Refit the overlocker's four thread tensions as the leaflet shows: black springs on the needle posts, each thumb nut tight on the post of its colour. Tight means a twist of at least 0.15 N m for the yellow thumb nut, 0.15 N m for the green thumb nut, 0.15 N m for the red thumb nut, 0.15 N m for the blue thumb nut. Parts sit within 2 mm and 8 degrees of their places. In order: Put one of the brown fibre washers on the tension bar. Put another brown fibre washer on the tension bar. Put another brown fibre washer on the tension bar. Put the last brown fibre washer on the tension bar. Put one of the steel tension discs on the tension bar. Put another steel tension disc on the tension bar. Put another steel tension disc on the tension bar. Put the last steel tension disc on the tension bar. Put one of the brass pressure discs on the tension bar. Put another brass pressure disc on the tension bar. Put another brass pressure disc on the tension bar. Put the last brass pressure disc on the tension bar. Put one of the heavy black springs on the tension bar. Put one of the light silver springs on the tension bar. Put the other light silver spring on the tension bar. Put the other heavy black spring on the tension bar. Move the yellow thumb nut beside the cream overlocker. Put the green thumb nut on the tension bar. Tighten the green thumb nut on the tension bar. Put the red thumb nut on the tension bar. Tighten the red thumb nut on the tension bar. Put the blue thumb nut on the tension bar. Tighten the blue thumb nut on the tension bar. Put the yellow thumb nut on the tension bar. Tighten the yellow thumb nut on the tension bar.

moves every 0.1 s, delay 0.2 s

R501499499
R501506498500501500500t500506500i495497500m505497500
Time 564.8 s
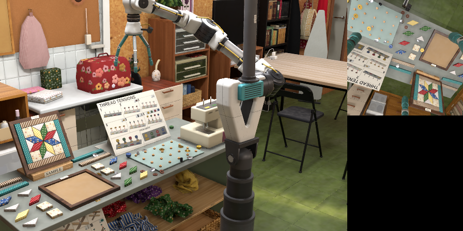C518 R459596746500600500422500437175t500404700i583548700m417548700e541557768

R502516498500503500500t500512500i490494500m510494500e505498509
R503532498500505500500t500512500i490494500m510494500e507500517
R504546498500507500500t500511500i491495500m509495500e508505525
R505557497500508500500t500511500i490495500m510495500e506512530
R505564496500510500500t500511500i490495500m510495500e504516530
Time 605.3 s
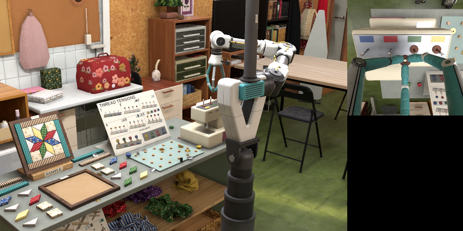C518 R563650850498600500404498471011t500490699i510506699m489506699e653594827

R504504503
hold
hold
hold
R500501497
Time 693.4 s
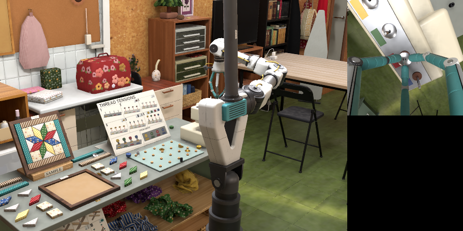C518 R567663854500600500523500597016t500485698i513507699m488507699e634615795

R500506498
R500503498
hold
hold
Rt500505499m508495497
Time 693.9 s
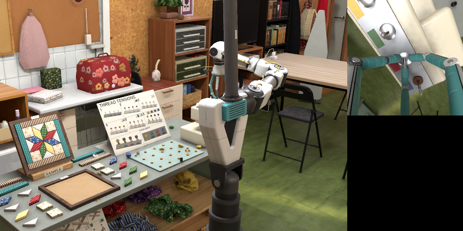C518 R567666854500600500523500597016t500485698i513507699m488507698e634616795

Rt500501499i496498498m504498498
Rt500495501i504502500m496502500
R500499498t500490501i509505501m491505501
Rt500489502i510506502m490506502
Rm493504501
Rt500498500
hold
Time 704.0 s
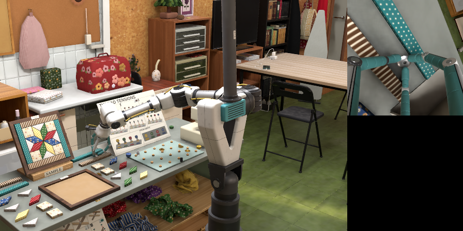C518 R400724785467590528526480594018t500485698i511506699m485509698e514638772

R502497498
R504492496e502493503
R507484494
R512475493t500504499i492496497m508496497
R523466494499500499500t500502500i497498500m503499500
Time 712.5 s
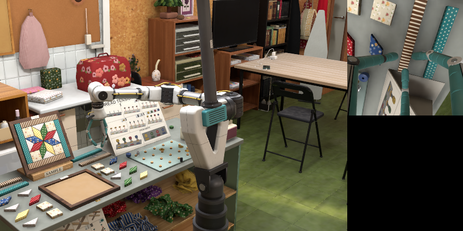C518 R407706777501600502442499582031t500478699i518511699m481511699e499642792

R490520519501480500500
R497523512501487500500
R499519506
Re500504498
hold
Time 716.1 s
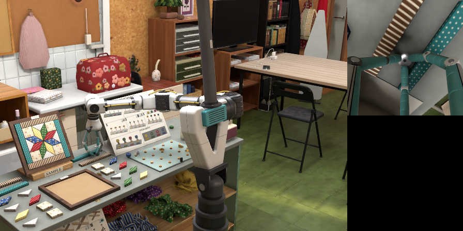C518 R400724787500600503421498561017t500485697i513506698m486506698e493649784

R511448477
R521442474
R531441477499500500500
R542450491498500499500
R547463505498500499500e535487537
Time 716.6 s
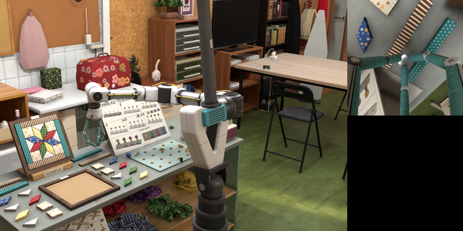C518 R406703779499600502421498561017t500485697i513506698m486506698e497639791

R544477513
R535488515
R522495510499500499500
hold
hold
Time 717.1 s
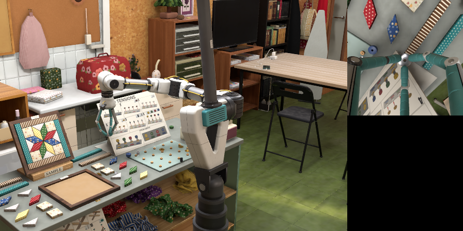C518 R421693782499600500421499561017t500485697i513506698m486506698e509636802

hold
hold
B497499500
B486497499
B471493499
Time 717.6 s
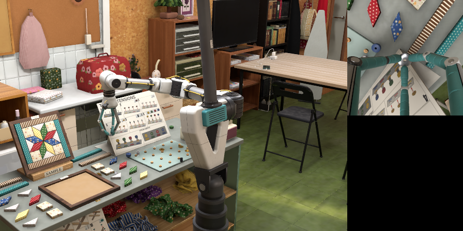C518 R422693783500600500421500561017t500485697i513506698m486506698e511636804

B457489499
B448486498
B442485498
R501499500 B441485498
B445486498
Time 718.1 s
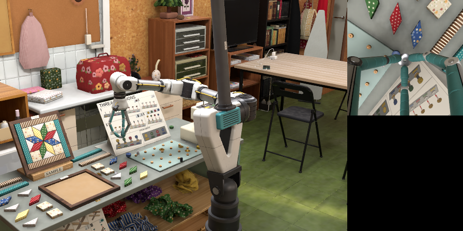C518 R443693773500600500421500562017t500485697i513506698m486506698e531636794

B454489498
B467492498
B482496499
hold
hold
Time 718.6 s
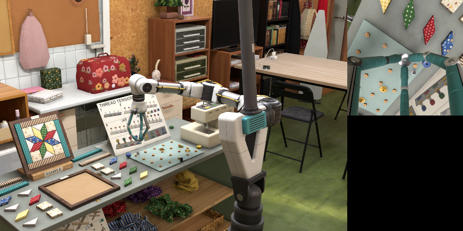C518 R462693763500600500422500562017t500485697i513506698m486506698e550636783

hold
hold
hold
hold
hold
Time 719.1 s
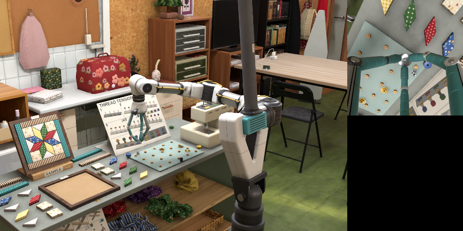C518 R462693763500600500422500562017t500485697i513506698m486506698e550636783

hold
R506495504
R514490510
R525482520
R534476528500501500500e534479522
R541471535e541474524
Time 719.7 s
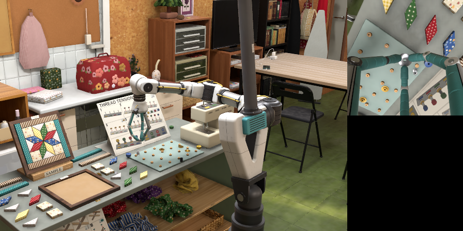C518 R463692764500600500422500562017t500485697i513506698m486506698e552636784

R545468539e546473524
R547467540500501500500e548471521
R548467540e547473518
R548466540500502499500e546478515
R548466540e547477512
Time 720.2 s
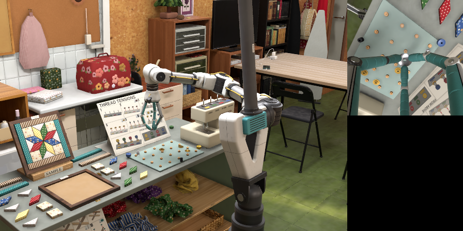C518 R481680780500600500422500563017t500485697i513506698m486506698e573624795

R548467541e548478510
R548467541500501499500e547481508
R549468540e546480505
R549469541500501500500e545481503
R549471542e544485502
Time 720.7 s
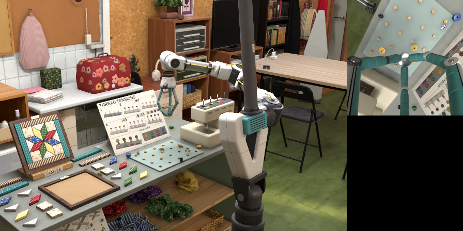C518 R501667797500600500423500564017t500485697i513506698m486506698e592615799

R550474542500502500500e541486500
R551477543e539488499
R552479543e539492498
R552481544501501499500e536497498
R553484545501501499500e535495496
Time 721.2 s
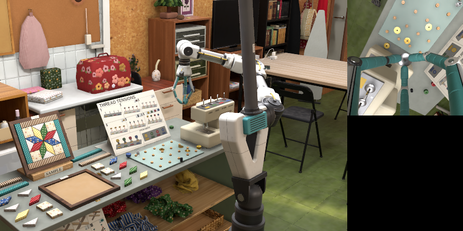C518 R521656816499600499425500566017t500485697i513506698m486506698e611609799

R552487545e532497496
R553489545500501499500e529500496
R553492545e525507498
R553495546501502500500e523508499
R554497545e520509500
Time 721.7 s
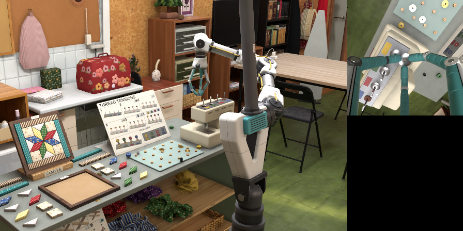C518 R541651833500600500425500567017t500485697i513506698m486506698e622608798

R554498545e518508499
R553498544501501499500e511507500
R551499543e507504500
R544499536500501499500
R536499529
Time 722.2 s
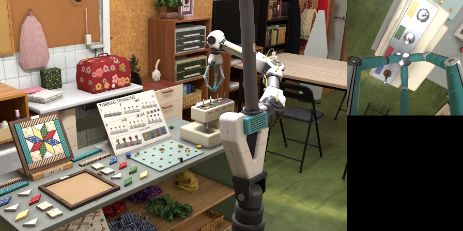C518 R565650854499600500427500568017t500485697i513506698m486506698e631611797

R524502519
R514505511
R506505504
hold
R501500498501501500500
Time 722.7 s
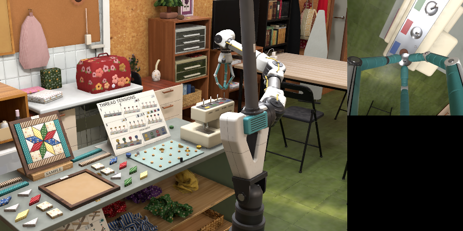C518 R577652865500600499427500568017t500485697i513506698m486506698e632612797

hold
R500498498
hold
hold
hold
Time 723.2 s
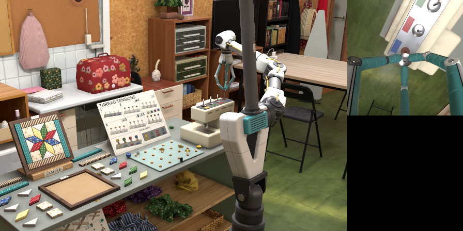C518 R578652865500600500428500569017t500485697i513506698m486506698e633612797

R500498497
hold
hold
R500498498
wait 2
R499501499
R499504499
R499506500
R500506499
R500505499
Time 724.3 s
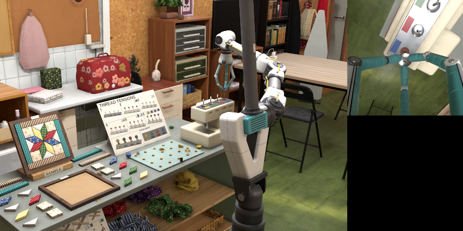C518 R578653865500600500428500569017t500485697i513506698m486506698e633612798

R500505498
R500505498
R500505498
R500506498
R500506498
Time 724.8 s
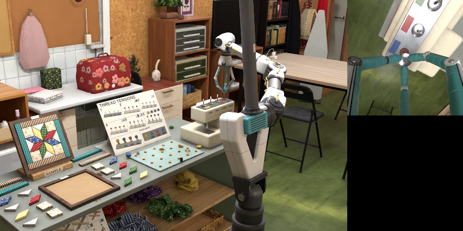C518 R577656865500600500428500569017t500485697i513506698m486506698e633614798

R500506498
R500504498
R500502498
R499501499
R500500498
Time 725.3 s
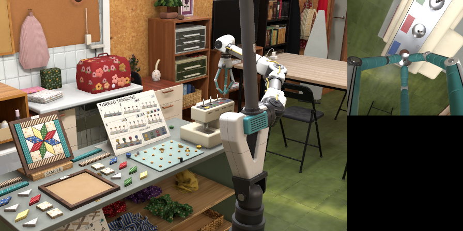C518 R577659865500600500428500569017t500485697i513506698m486506698e634615798

hold
hold
R501500498
R501501498
R500502498
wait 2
R500501498
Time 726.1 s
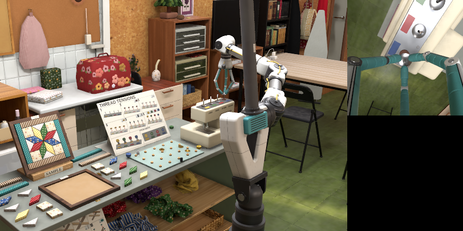C518 R577659865500600500428500569017t500485697i513506698m486506698e634616798

R500500498
hold
R499499499
R499499498
hold
R500500497
R501500497
hold
R502500498
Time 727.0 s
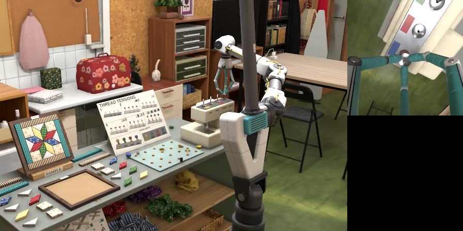C518 R577659865500600500428500569017t500485697i513506698m486506698e634616798

R501499499
hold
R500499500
R499498499
R499499498
hold
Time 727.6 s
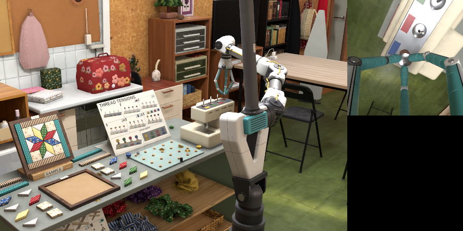C518 R578659866500600500428500569017t500485697i513506698m486506698e634616798

R500500497
hold
R500500498
hold
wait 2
R500505498
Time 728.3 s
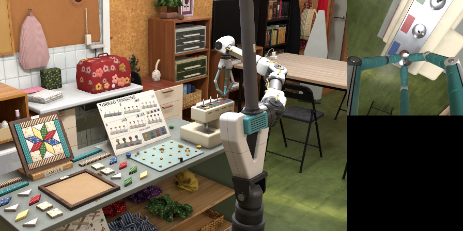C518 R577660866500600500428500569017t500485698i513506698m486506698e634616798

R500511498
R500514498
R500513498
R500509498
R500506498e501501499
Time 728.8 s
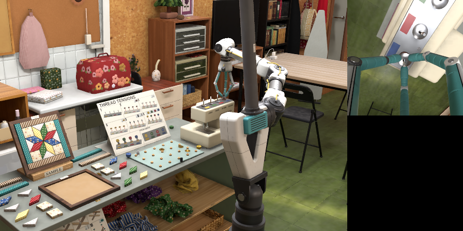C518 R577664866500600500428500569017t500485698i513506698m486506698e636618798

R500503498
hold
hold
hold
Rt500504499i492497498m508497497
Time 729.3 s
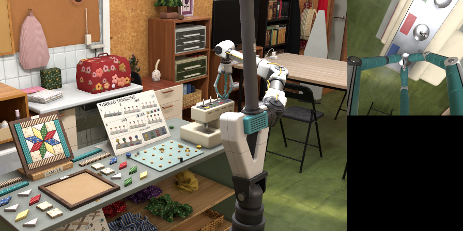C518 R577666865500600500428500569017t500485698i513506698m486506698e636618798

Rt500498500i499501500m502501499
Rt500492502i506505502m495505501
Rt500490502i509506502m492506502
Rt500492502i509506502m491506502
Ri504503500m496503500
Ri501501500m499501500
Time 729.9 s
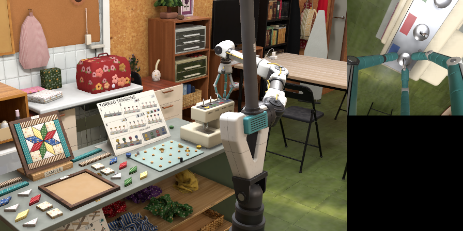C518 R577666865500600500428500569032t500476699i519511700m481511700e636618798

hold
R500496498
R500493498
R500488498
R500482498
R494475497
R483469495
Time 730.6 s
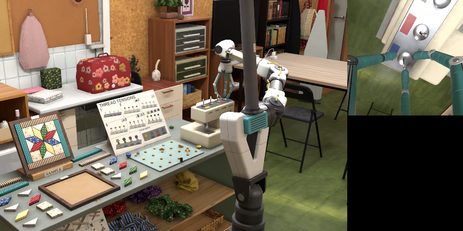C518 R577665865500600500428500569037t500475700i521513700m479513700e636617798

R466471492500501500500
R448480490500502500500
R435490487500503500500e451486504
R429497486500503500500
R428500485501503500500
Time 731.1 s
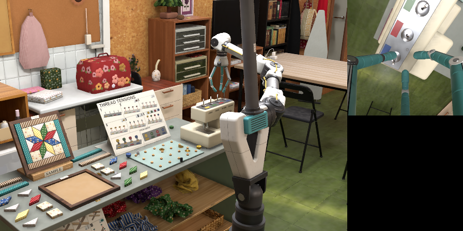C518 R569655864500600500428500570037t500475700i521513700m479513700e627612799

R429502483501503500500
R431507480501503500500
R434513475500503500500e454502497
R439522470500503500500e463504498
R446530465500503501500e474508500
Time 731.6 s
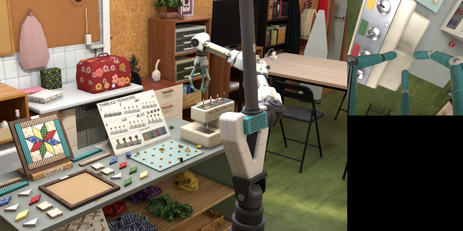C518 R540655858500600500432500573037t500475700i521513700m479513700e606609799

R456538460500503501500e488514503
R467544456500503501500e500517505
R478550454500503501500
R486553453500503501500
R493554453500503501500
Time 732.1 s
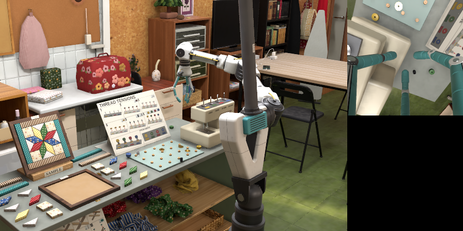C518 R518668845501600500435500576037t500475700i521513700m479513700e597612799

R498556453499503500500
R501556454499503500500e515522505
R502556454499503500500e513521504
R503554460e511518503
R502549468500502500500e506520503
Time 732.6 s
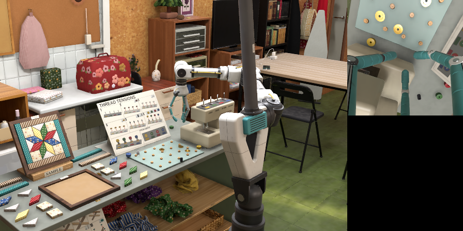C518 R514694824501600500438500579037t500475700i521513700m479513700e604622802

R501542480e504517502
R501532489
R501521495
hold
R500503498
